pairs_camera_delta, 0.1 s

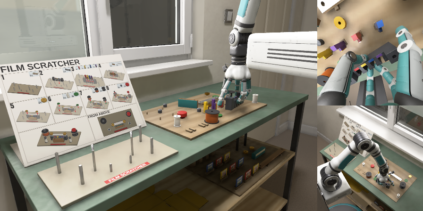R 328 -26 1012, 2 95 30, 79 17 -60, 23, tips 0 -20 146, 92 -30 144, 10 16 146, -11 15 146, -93 -30 144. Base. Camera 1103, -2 -96 -29

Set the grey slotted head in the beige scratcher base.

position x=+0 y=-1 z=+0 grip=-15 thumb thumb_x=+0 thumb_y=+14 thumb_z=-7 index index_x=-4 index_y=+1 index_z=+2 middle middle_x=-6 middle_y=-10 middle_z=-6 ring ring_x=+5 ring_y=-12 ring_z=-7 little little_x=+3 little_y=+1 little_z=+1 | base forward=+0 left=+0 turn_left=+0.0
